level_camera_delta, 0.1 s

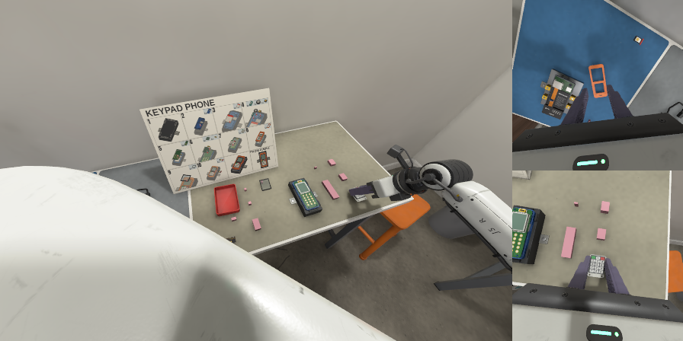R 368 528 321, -13 91 40, 95 1 30, 35. L -735 445 185, 0 100 0, 61 0 79, 46. Base. Head 28 52. Camera 558, 0 79 62, 100 0 0

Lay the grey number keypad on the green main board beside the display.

R499485500500500500497 L500500500 B500500500
